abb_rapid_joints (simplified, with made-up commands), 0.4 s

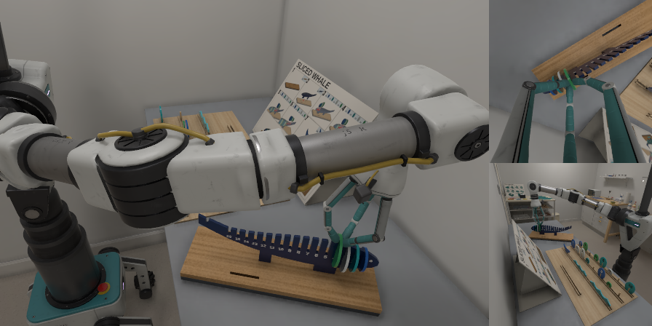R joints 122 51 -108 44 -78 105 80, 646 -486 981, -9 6 -99, -4 100 6, 3, tips 0 -8 198, 9 4 200, -5 1 198. Torso joints 225. Base. Camera 321 -785 1429, 29 76 -59, 95 -32 5
MoveAbsJ [122.1,51.1,-107.9,44.4,-77.7,105.4,80.0], v10, fine, tool0;
g_MoveTo 2.6;
Set_thumb [0.0,-7.7,198.0];
Set_index [9.2,4.5,199.9];
Set_middle [-5.2,1.0,198.0];
Set_torso [225.4];
Set_base [0.0,0.0,0.0];

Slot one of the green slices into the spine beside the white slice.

MoveAbsJ [122.7,50.6,-107.8,43.5,-77.8,106.2,79.6], v30, fine, tool0;
g_MoveTo 10.0;
Set_thumb [0.0,-12.3,198.1];
Set_index [13.1,6.9,199.7];
Set_middle [-9.8,4.3,198.2];
